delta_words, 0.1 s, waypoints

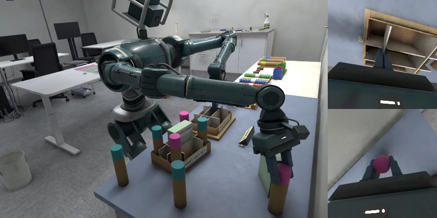R 273 399 415, 14 94 -30, -91 0 -42, 37. L 227 459 967, 1 100 1, -58 1 -82, 2. Base. Camera 527, -3 41 91, 100 8 0

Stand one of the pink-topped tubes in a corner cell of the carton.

R right 0 close 2 L down 5 tipaway 0 close 2 B500500499
